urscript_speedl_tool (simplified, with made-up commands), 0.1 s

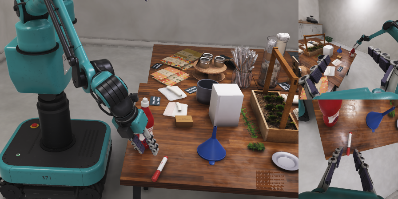R 13 637 799, 37 89 25, 87 -24 -43, 35. L -49 349 1527, 31 7 -95, -85 -42 -31, 116. Camera 745, 2 50 86, 100 -3 0

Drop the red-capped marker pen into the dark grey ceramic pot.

right: speedl(in_tool([-0.046, 0.041, 0.085, 0.25, -0.22, -0.12]), a=5)
right: rq_move(178)
left: speedl(in_tool([0.000, 0.000, 0.000, 0.00, 0.00, 0.00]), a=5)
left: rq_move(0)
